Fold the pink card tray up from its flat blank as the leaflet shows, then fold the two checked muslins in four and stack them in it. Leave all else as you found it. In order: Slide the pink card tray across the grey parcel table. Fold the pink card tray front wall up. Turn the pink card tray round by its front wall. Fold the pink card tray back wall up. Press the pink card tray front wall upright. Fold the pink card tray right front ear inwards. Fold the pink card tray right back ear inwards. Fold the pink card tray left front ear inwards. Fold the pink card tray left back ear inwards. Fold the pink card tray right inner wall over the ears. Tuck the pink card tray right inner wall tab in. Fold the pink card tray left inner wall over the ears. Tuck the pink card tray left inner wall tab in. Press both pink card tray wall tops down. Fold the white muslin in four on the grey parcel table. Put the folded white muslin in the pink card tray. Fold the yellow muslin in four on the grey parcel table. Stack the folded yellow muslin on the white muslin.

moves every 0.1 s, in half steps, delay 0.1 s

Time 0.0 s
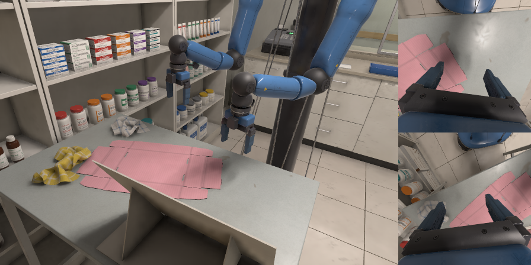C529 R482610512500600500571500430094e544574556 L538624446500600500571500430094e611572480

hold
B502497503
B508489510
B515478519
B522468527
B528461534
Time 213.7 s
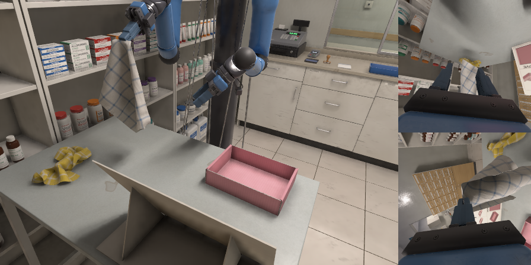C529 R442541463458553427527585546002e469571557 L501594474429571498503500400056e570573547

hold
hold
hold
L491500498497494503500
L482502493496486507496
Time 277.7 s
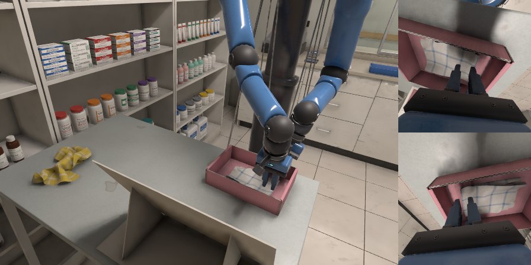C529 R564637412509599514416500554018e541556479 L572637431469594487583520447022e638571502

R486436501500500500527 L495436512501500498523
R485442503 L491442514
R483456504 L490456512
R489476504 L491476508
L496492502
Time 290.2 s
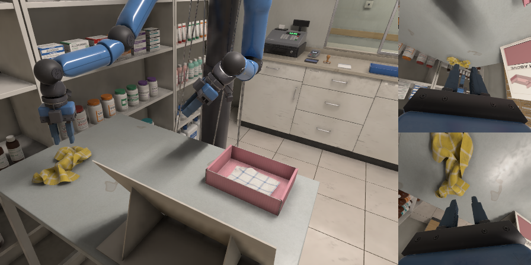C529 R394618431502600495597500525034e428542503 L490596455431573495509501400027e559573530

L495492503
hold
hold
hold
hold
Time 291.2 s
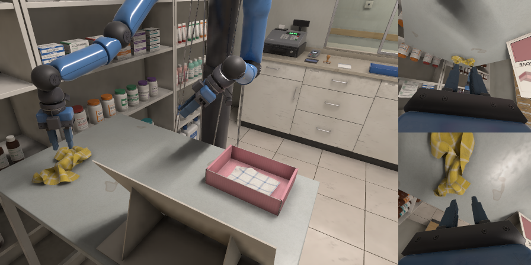C529 R394624429501600497597500525034e427546501 L489600455430571497504500400027e559580529

R498544499e498534496 L500544500e500538500
R500542500e500538497 L502540501e500540500
R500538500e500540500 L502538501e500540500
R502536501e502542501 L500538500e498540499
R500538500e500540500 L500538500e498540499
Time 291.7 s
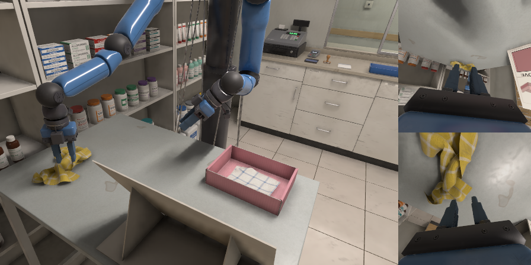C529 R394636429501600496597500525034e427557501 L489613455430571497504500400027e559591529

R500540500e500540500 L500538500e500540500
R500538500e500542500 L500538500e500540500
R500536500e502542501 L500536500e498540499
R500530500e502546504 L502530501e500540497
R500516500e502536504 L502518501e498530496
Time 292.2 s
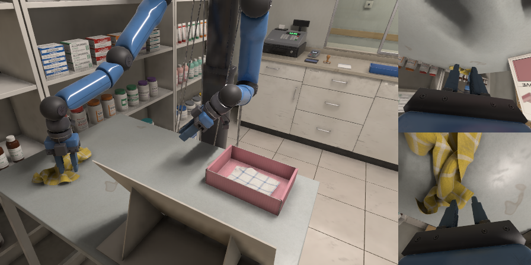C529 R394647429501600496597500525034e427569501 L489624455430571497504500400027e559602529

L500504500
hold
hold
hold
hold
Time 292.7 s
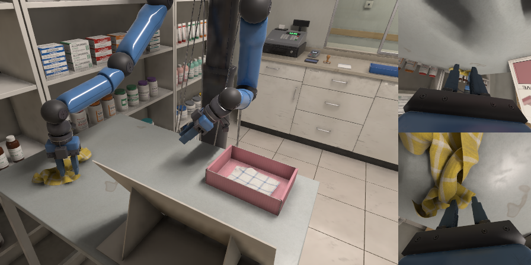C529 R394648429501600496597500525034e427570501 L489624455430571497504500400027e559604529

R503502503500502500497
R506504505497508500500
R511506506494512501500
R512506507493514499500
R512506507494516498500
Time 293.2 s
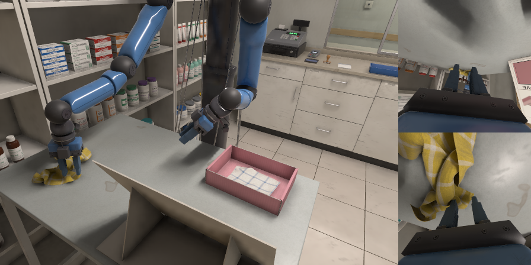C529 R396649430501600493598500518034e429576505 L489625455430571497504500400027e559604529

R509506508494516498500
R506510505496512499500
R500512503
R493510499
R487506500
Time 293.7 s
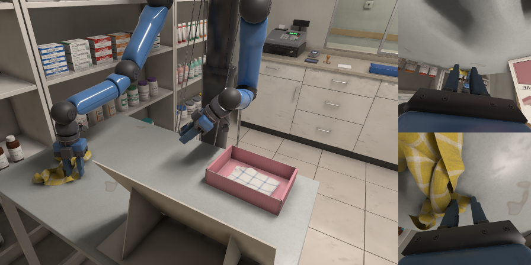C529 R396652431501599490600500509031e430579508 L489625455430571497504500400027e559604529

R489504501
R493502499
R496502499
hold
hold
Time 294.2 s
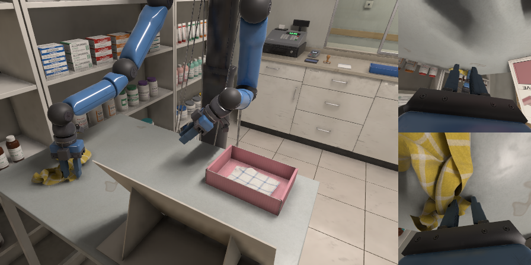C529 R394652431501599490600500509031e429578507 L489625455430571497504500400027e559604529

R497500497504500501497
R495500493507500501500
R495498491509500502500
R495500493509500502500
hold
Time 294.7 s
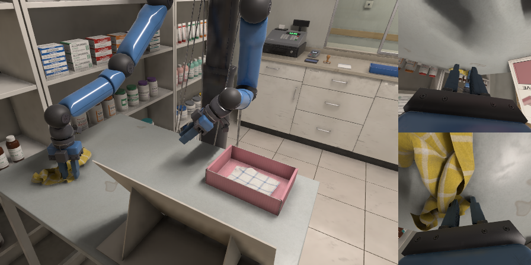C529 R393653430500600496600500509028e427569500 L489625455430571497504500400027e559604529

R498498499
hold
hold
hold
hold
R500504500
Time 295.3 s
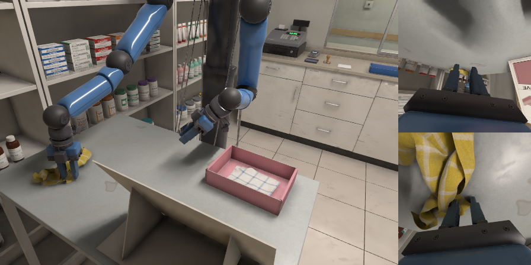C529 R393652429500600496600500509028e426568500 L489625455430571497504500400027e559604529

R500506500
R500506500
R500508500500500500494
R502508501
R502510501
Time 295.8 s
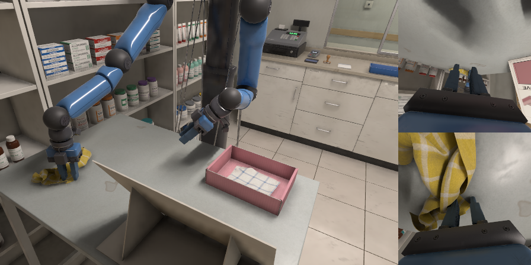C529 R393654429500600496600501509028e426566498 L489624455430571497504500400027e559604529

hold
R502508501
hold
R503508503500500497496
hold
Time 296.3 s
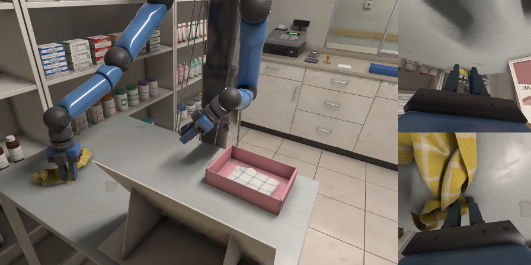C529 R393654429499600496600501509018e425565498 L489625456430571497504500400027e559604529

R502508504501500498495
hold
R505508504500500497493
R505508504500500497493
R502508504501500498495
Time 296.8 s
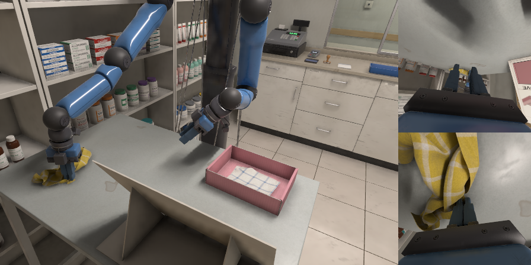C529 R393654429500600496600501509003e425565498 L489624455430571497504500400027e559604529

hold
hold
hold
hold
hold
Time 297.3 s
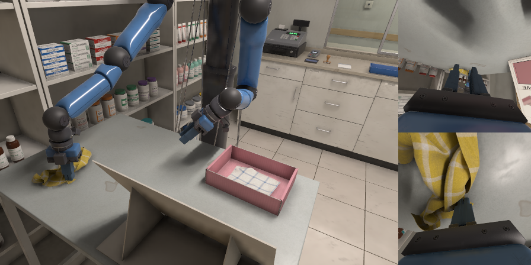C529 R393654429500600497600501509002e425565497 L489624455430571497504500400027e559604529

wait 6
R503504503e502502504 L498498499
R503494503e502494504 L498488499e500486500
R503478503e502476504 L500472500e500470500
R502460501e502468504 L500458500e500460500
R500448503e505474509 L502450501e500460497
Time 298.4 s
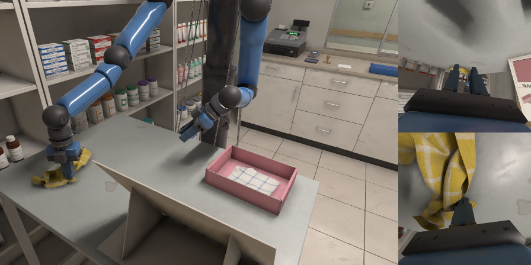C529 R393650429500600497600500509001e426561498 L489620455430571497504500400027e559598529

R500450503e504474508 L502452501e500460497
R500458500e500464503 L500458500e498460499
R500462500e500460500 L500462500e500460500
R500462500e500460500 L500462500e500460500
R500464500e500460500 L500462500e500460500
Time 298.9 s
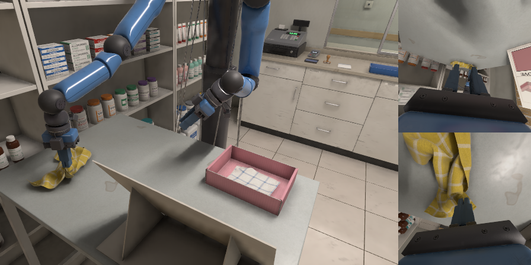C529 R393637429500600497600500509001e426551499 L489608455430571497504500400027e559587528

R500462500e500462500 L500462500e500462500
R502460501e500464500 L502462501e500462500
R502462501e500462500 L500462503e500460500
R500464500e498458499 L499464502e500460500
R500472500e495448493 L500472500e500460503
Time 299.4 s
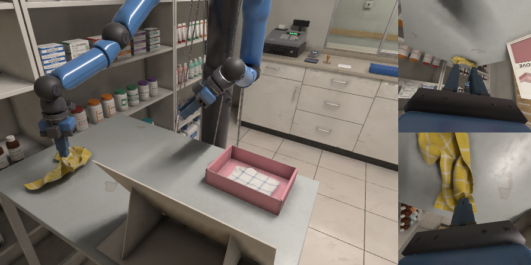C529 R393627429500600497600500509001e426540499 L489597455430571497504500400027e559577528

R500484500e495458491 L500486500e500472503
Re498484496
R500500500
hold
hold
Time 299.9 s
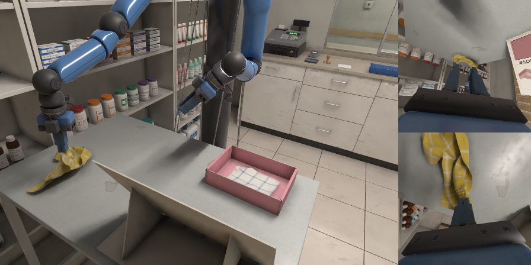C529 R393624429500600497600500509001e425535498 L489594455430571497504500400027e559573529

hold
hold
hold
hold
hold
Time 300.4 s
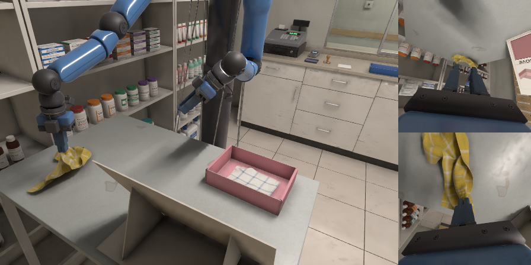C529 R393624429500600497600500509001e425535498 L489594455430571497504500400027e559573529

hold
hold
hold
hold
hold
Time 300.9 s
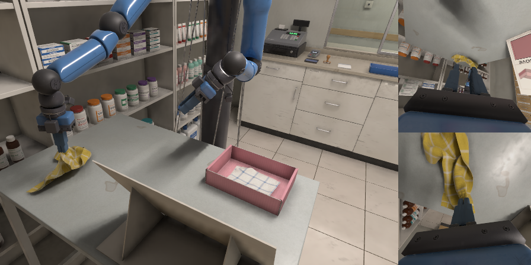C529 R393624429500600497600500509001e425535498 L489594455430571497504500400027e559573529

hold
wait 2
R502490501497498503500
R505478507494494508500
R510468516493488512500
R513458519493486515500 L502498501
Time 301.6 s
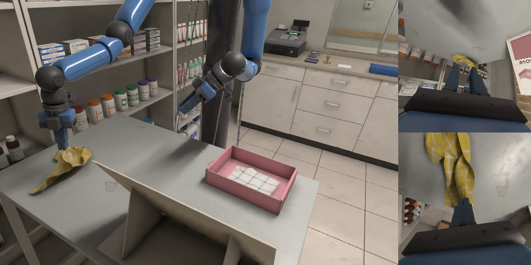C529 R394620431495600493599506514001e431547506 L489594455430571497504500400027e559573529

R515454520492486516500
R516454518490484515500
R514454517492484516500
R514452517490484518500
R514452517490484518500
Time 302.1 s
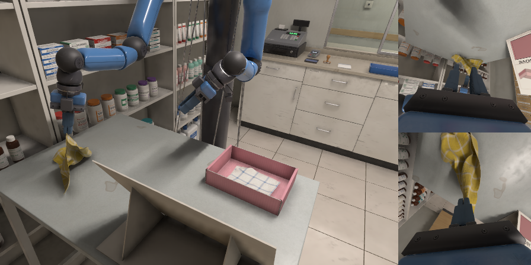C529 R398606436480596481593525528001e439560520 L489594455430571497504500400027e559573529

R517452514492484516500
R518450513492484516500
R517450511490484518500
R518450510489484517500
R519450508490484515500
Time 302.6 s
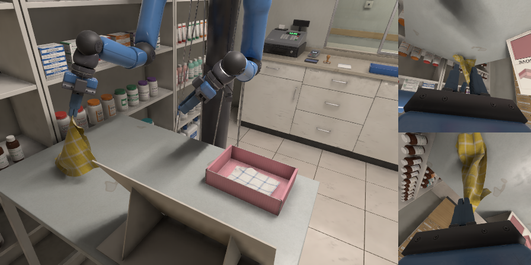C529 R403593440470590469583541537001e446566529 L489594455430571497504500400027e559573529

R519452508492484516500
R519452508492484516500
R518450510492484516500
R519448508492486516500
R521450509489486517500
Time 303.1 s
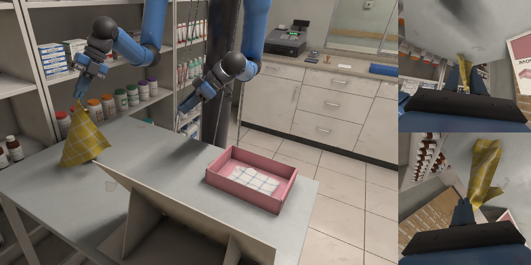C529 R408579442462581456569557545001e450569535 L489594455430571497504500400027e559573529

R521450509489484517500
R522450508492484516500
R523450506493486515500
R525450505493488512500
R525450505493488512500
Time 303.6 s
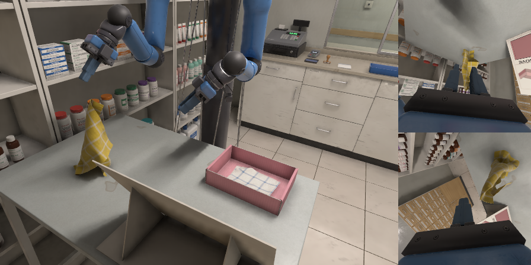C529 R415565444458571444553570548000e453571539 L489594455430571497504500400027e559573529

R516470503
R504492501499498502500
hold
R500500500
hold
hold
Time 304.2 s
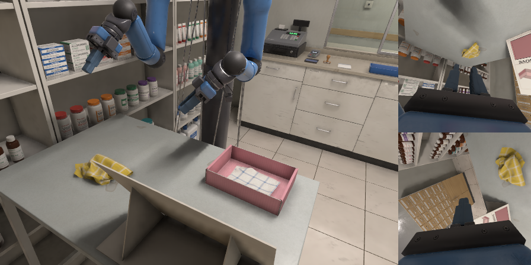C529 R417561445457569441550572548000e454571540 L489594455430571497504500400027e559573529

R501508498499504494500
R501518496500510487510
R502526494501516483507
R504534493501518477509
R504538493500520474500
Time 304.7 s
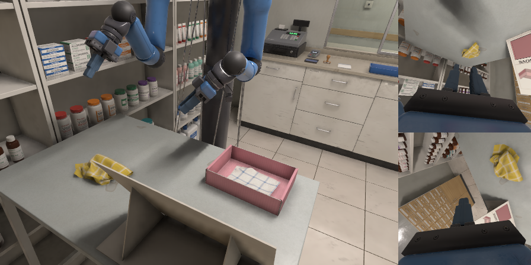C529 R417567443461574446563565542006e453571538 L489594455430571497504500400027e559573529

R504538493500520474505
R505538491500520474500
R506536492500520474504
R505536494500520474500
R505536491500520474503
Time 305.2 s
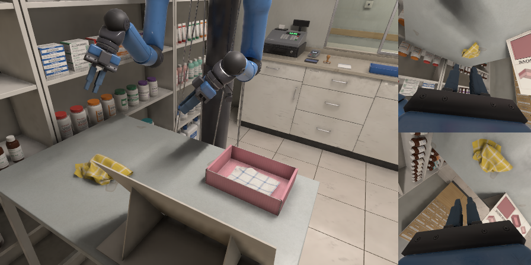C529 R419578441472584454586544526018e452570535 L489594455430571497504500400027e559573529

R505536491500520474500
R505536491500520474503
R505536491499520476500
R505536491499520476504
R506536492500520474500
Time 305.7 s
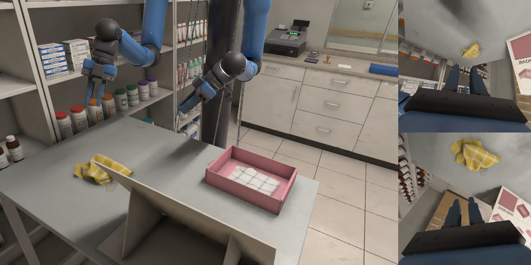C529 R420588438483589458597523510025e450569533 L489594455430571497504500400027e559573529

R506534492500520474503
R506536489500520474500
R506536489500520474503
R505534491500520474500
R506534489499520476500
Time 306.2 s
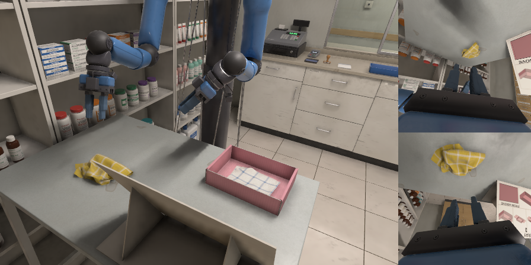C529 R422599435499592461599496488031e447567531 L489594455430571497504500400027e559573529

R507540488499520476500
R507544485499520473500
R506546484499520473500
R505548481500520474500
R505550481500520474500
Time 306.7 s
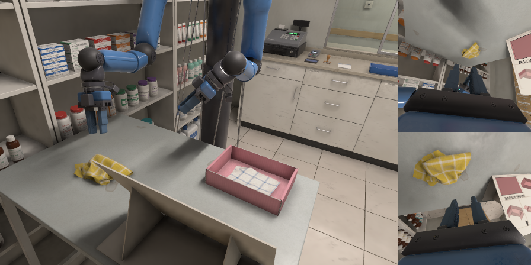C529 R423612430514591460591472469031e444566529 L489594455430571497504500400027e559573529

R505548481499520476500
R505548481499520476500
R505548481500520474500
R504548480500520474500
R505544478499518476500
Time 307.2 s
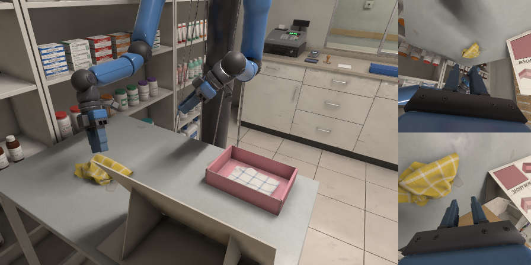C529 R425625425527586457576454454031e440563523 L489594455430571497504500400027e559573529

R506536484500516482500
R502526491500512487500
R501512496
R500502500500502497500
hold
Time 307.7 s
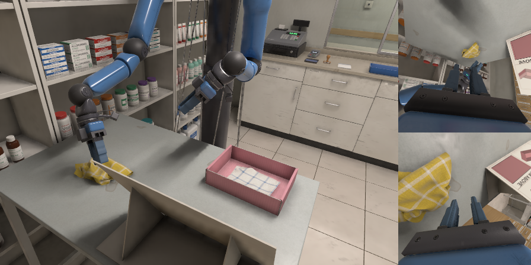C529 R426631423532583454565446447031e438560520 L489594455430571497504500400027e559573529

R500500500
hold
R500500500499498502500
R493500505502494504500
R486500514506492508500
R478500521509486510500
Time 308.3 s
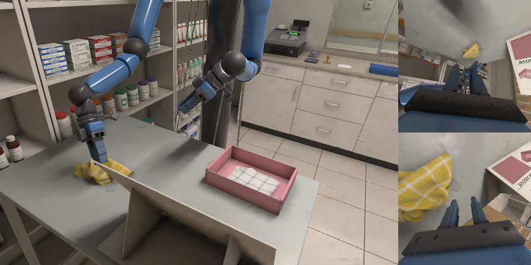C529 R424631424531584456568448449031e438560519 L489594455430571497504500400027e559573529

R471502525510482513500
R467504527511480515500
R467504527513480516500
R467502527513480516500
R467502527513480516500
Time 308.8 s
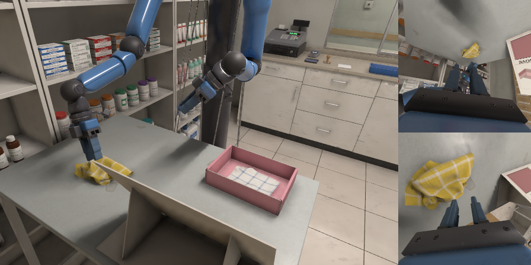C529 R415632431525593472584465459031e435557517 L489594455430571497504500400027e559573529

R470504527513480516500
R468502526511480515500
R467500527510482516500
R467502527512482517500
R467504527513480516500
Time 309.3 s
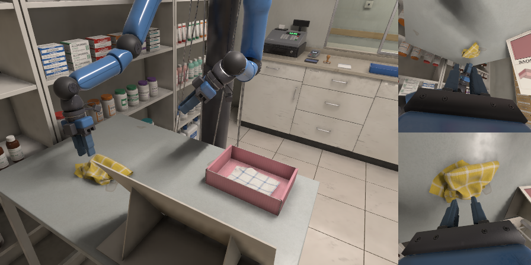C529 R407633438515598485594481471031e433556516 L489594455430571497504500400027e559573529

R465500526511480515500
R465502526513480516500
R467502524513482516500
R473500519508484512500
R482498516505488509500
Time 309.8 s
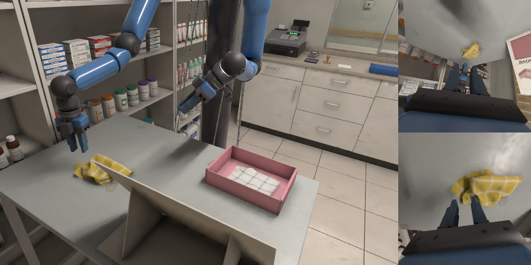C529 R397633445503600498599497488031e432555515 L489594455430571497504500400027e559573529

R491500508
hold
hold
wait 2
L500500500
R502508501e501510498 L500510500e500510500
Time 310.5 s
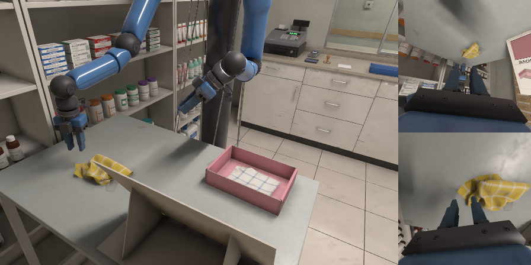C529 R395633446500600499600500492031e432555515 L489594455430571497504500400027e559573529

R502526501e501526498 L500526500e500526500
R500538500e500536497 L500536500e500538500
R498536499e498540499 L500536500e500540500
R498526499e500532500 L500528500e500532500
R500512500e500516500 Le500516500
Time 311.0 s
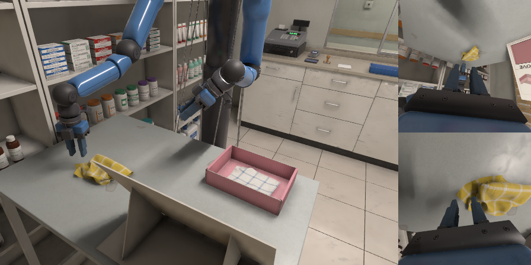C529 R395642446500600499600500492031e432564515 L489602455430571497504500400027e559582529

hold
hold
hold
hold
R500506503
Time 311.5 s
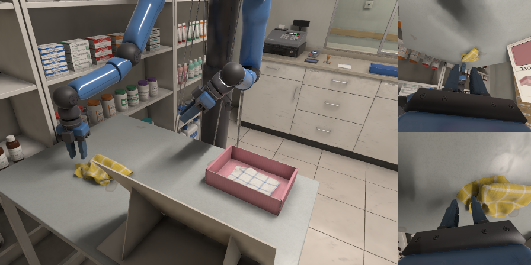C529 R395642446500600499600500492031e432564515 L489603455430571497504500400027e559582529

R502514504
R503522505
R503526505
R502528504
R500528500
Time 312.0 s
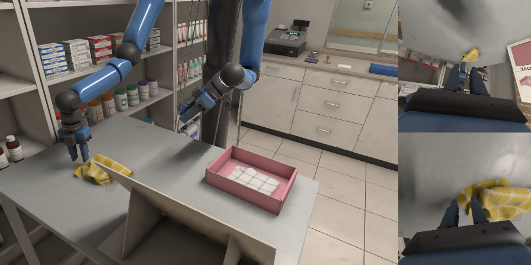C529 R396649448500600499600500492031e432563515 L489603455430571497504500400027e559582529

R498524499
R500516500
R500506500
hold
R500500500
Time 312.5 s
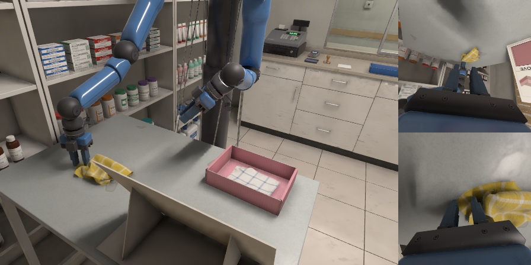C529 R396652447500600499600500492031e430561513 L489603455430571497504500400027e559582529

hold
hold
hold
R502502501
R502504501
R500506500
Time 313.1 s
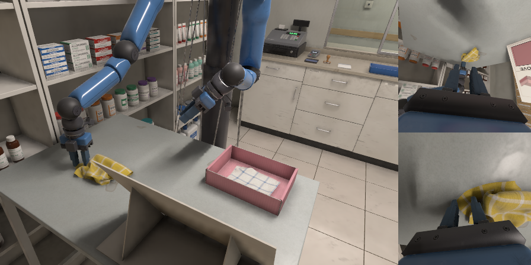C529 R396653448500600499600500492031e430561512 L489603455430571497504500400027e559582529

R500506500
R500506500
R500506500502500501493
hold
R500506500500500500493
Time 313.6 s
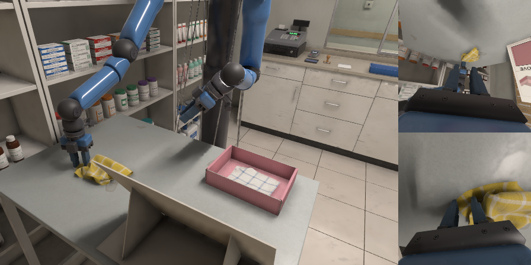C529 R396654447499600500600501492031e430559511 L489603456430571497504500400027e559582529

hold
hold
hold
R500506503500500500494
hold
